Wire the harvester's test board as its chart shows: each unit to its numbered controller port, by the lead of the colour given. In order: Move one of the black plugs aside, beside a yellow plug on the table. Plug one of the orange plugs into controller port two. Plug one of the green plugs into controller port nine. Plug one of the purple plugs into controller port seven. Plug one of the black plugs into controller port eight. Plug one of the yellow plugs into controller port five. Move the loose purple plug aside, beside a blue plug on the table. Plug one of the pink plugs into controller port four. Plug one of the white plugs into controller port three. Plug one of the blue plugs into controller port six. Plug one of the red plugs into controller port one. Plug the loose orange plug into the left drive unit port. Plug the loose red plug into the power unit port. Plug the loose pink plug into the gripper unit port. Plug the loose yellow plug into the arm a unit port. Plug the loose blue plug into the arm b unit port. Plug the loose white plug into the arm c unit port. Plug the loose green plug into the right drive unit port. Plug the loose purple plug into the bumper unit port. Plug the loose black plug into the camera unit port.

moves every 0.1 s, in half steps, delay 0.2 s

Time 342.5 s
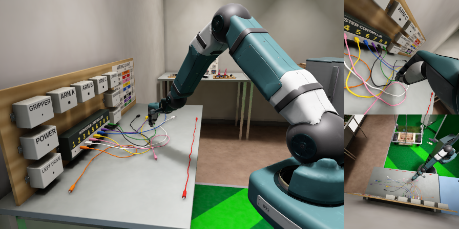C518 R476592500477593529455463581000t515539625i517550625m506544569e538492411

R597504486510490467500m500500503
R597502486509490465500
R598502487507490464500t500503499
R600502486507490464500m500500501
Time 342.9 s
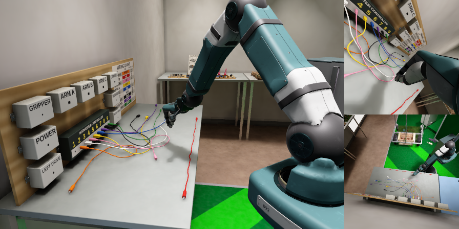C518 R497592497497593537440469574000t515538625i517550625m506544572e546485408

R600504486506490466500i500502500
R597504489506490466500i500501500
R584502491505492470500t500504499
R568500492503494479500
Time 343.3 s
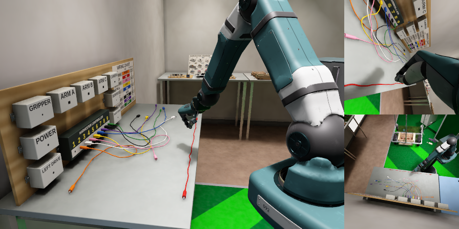C518 R519593494517589543428482567000t515538625i517550625m506543573e553480404

R539502494501498487500
R516500500t500503499
Ri500502500
R502500501500500500500
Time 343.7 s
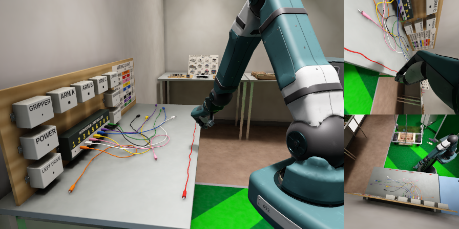C518 R533593492529584546422493562000t515538625i517550625m506543574e558478402

hold
hold
Rt500498500i499510502
Rt500481503i498524504
Rt500470502i498545501
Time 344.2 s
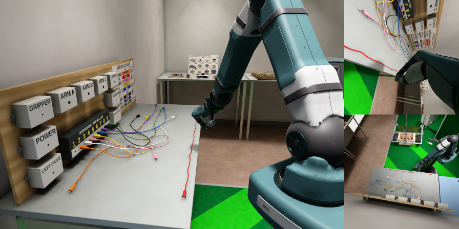C518 R533593492530584546422493562000t515538625i517550625m506543574e558478402

Rt501459499i499545498m500500501
Rt501468497
Rt500477496i500519496
Rt500487497i500513496
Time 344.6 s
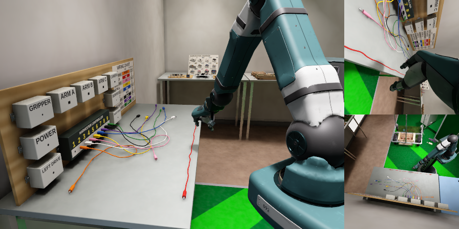C518 R533593492529584546422493562047t515505627i515590628m506543574e558478402

hold
Rt500498499i500505498
hold
B498500505
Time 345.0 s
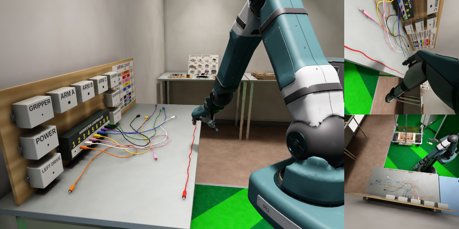C518 R533593492529584546422493562070t515488623i516602625m506543574e558478402

B495500513
B492500522
R500500500 B489500531
B485499541
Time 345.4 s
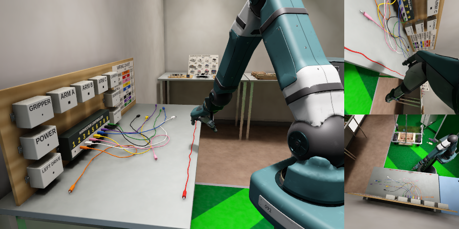C518 R531593492528584547421493561069t515488623i516602625m506543574e558478402

B482499549
R500500500 B479499555
B477499561
B475498568
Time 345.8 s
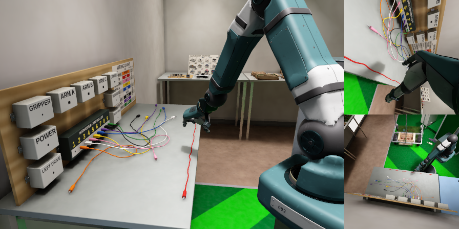C518 R522593488522584550414493550069t515488623i516602625m506543574e559478402

R500500500 B473498573
B472498576
B470498579
B470497582
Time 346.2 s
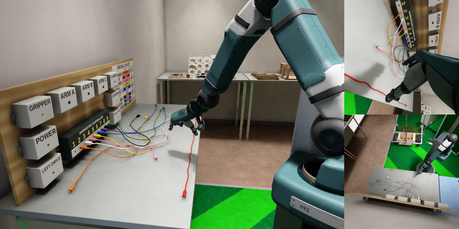C518 R507593478512584553405493531069t515488623i516602625m506543574e561478403

B469497583
R498500499 B469497582
B469497580
B470497579
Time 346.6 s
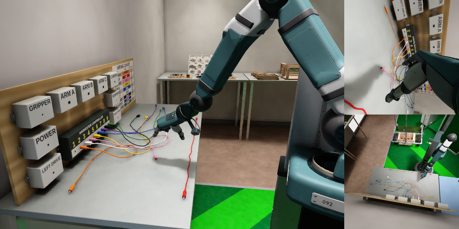C518 R492593463498584555401493507069t515488623i516602625m506543574e563478404

B472498574
B473498570
R500500500 B475498566
B477498561
